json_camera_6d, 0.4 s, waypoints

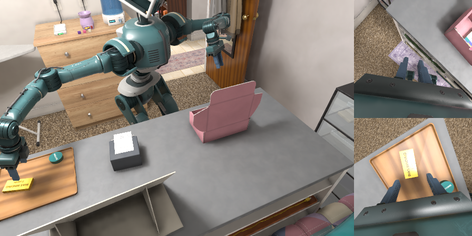R -593 191 876, -19 75 64, -14 -66 73, 70. L 237 -294 1290, 33 83 44, -60 55 -58, 26. Base. Camera 805, -3 -75 -66
{"right": {"position": [-0.593, 0.191, 0.876], "rotation": [-0.970, -0.051, -0.236, -0.144, -0.663, 0.734], "gripper": 0.070}, "left": {"position": [0.237, -0.294, 1.290], "rotation": [0.728, 0.072, -0.682, -0.601, 0.547, -0.583], "gripper": 0.026}, "base": [0.000, 0.000, 0.000]}

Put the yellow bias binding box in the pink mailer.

{"right": {"position": [-0.632, 0.214, 0.873], "rotation": [-0.973, -0.076, -0.219, -0.116, -0.660, 0.743], "gripper": 0.070}, "left": {"position": [0.238, -0.294, 1.289], "rotation": [0.728, 0.072, -0.682, -0.601, 0.547, -0.583], "gripper": 0.026}, "base": [0.000, 0.000, 0.000]}
